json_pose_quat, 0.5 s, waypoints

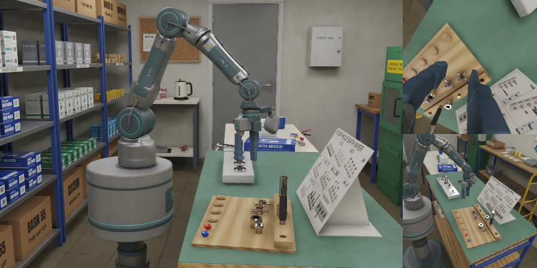R 484 -113 168, 5 -7 -100, 88 48 1, 47. Base. Camera 395 -1672 528, -6 98 -17, 100 6 0
{"arm": {"position": [0.484, -0.113, 0.168], "rotation": [0.039, 0.511, 0.858, -0.018], "gripper": 0.047}, "base": [0.000, 0.000, 0.000]}

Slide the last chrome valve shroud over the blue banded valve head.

{"arm": {"position": [0.488, -0.296, 0.152], "rotation": [0.054, 0.475, 0.878, -0.027]}}
